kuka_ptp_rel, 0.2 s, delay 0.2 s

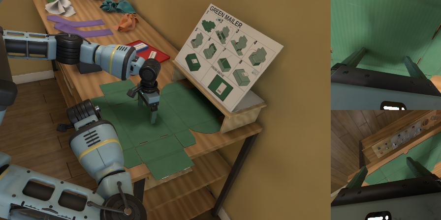R joints 94 40 -79 134 56 -83 103, 398 -80 60, 28 27 -92, 15 93 32, 110. L joints 107 1 -85 43 79 -85 41, 639 44 15, 0 0 -100, 2 100 0, 110. Torso joints 388. Base. Camera 226 -678 747, 44 62 -65, 86 -49 12

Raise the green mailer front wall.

R: PTP_REL {A1 2.36, A2 -2.72, A3 -3.30, A4 0.90, A5 -1.95, A6 0.32, A7 2.65}
L: PTP_REL {A1 -0.11, A2 -0.01, A3 -0.03, A4 -0.05, A5 -0.01, A6 0.07, A7 -0.03}
L: GRIP(110.0)
